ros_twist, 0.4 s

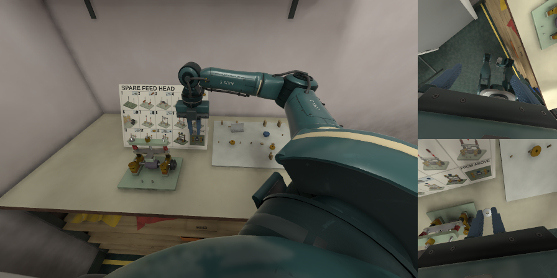R 455 -311 999, 0 0 -100, -71 -71 0, 19. L 305 177 1165, 0 0 -100, 0 -100 0, 110. Base. Head -42 40. Camera 93 -57 1327, 57 -51 -64, -67 -74 0

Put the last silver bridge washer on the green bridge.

right_twist: {linear: {x: 0.059, y: 0.231, z: 0.073}, angular: {x: 0.00, y: 0.00, z: 0.00}}
right_gripper: {position: 0.000}
left_twist: {linear: {x: 0.000, y: 0.000, z: 0.000}, angular: {x: 0.00, y: 0.00, z: 0.00}}
left_gripper: {position: 0.110}
cmd_vel: {linear: {x: 0.000, y: 0.000}, angular: {z: 0.000}}
head: {pan: 0.00, tilt: 0.00}
